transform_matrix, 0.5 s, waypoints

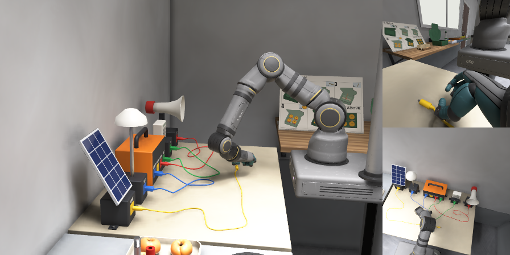R 350 -56 32, 13 -69 -71, -98 -19 0, 10, tips 15 23 91, 15 56 92, 6 36 63. Base. Camera 326 1550 579, 13 -96 -25, -99 -14 1
matrix: 0.133 -0.982 0.134 0.350 -0.694 -0.189 -0.694 -0.056 0.707 -0.001 -0.707 0.032; gripper: 0.010; thumb: 0.015 0.023 0.091; index: 0.015 0.056 0.092; middle: 0.006 0.036 0.063
base: 0.000 0.000 0.000

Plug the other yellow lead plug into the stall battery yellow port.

matrix: 0.085 -0.993 0.086 0.366 -0.698 -0.121 -0.706 -0.074 0.711 0.000 -0.703 0.016; thumb: 0.015 0.023 0.090; index: 0.014 0.056 0.092
